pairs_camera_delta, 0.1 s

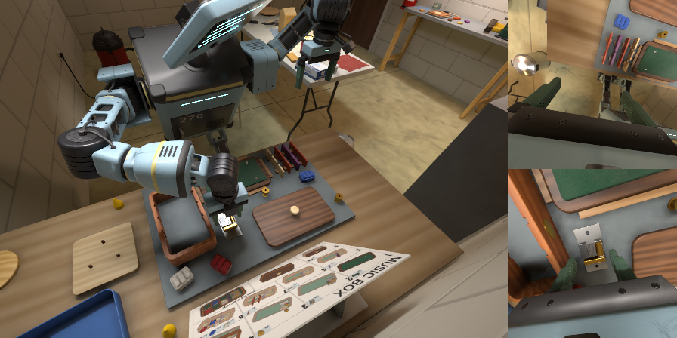R -79 143 688, -4 64 76, 91 -30 30, 60. L 198 -292 757, -3 65 76, -89 32 -31, 110. Base. Camera 681, 3 -65 -76

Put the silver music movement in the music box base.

R: position x=+0 y=+4 z=+2 | L: position x=+0 y=+0 z=+0
